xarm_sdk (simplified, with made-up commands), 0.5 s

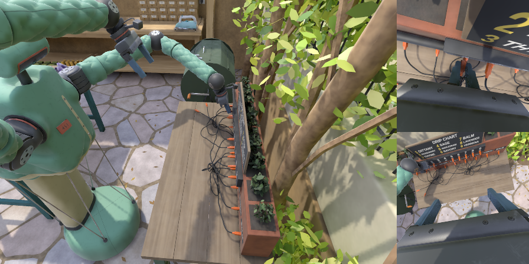R 554 35 1381, 50 0 -87, 1 -100 0, 110. L 904 345 959, 40 0 -92, 0 -100 0, 12. Base. Camera 817 -718 1761, -7 73 -68, 100 8 -1
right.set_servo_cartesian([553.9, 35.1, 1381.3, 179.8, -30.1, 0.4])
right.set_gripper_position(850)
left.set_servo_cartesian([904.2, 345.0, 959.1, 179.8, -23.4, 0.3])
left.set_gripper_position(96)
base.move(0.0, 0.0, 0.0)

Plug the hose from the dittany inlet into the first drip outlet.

right.set_servo_cartesian([555.1, 34.9, 1380.9, 179.9, -30.0, 0.4])
left.set_servo_cartesian([915.2, 344.6, 959.7, 180.0, -25.3, 0.2])
left.set_gripper_position(0)
base.move(-0.2, 0.0, 0.0)
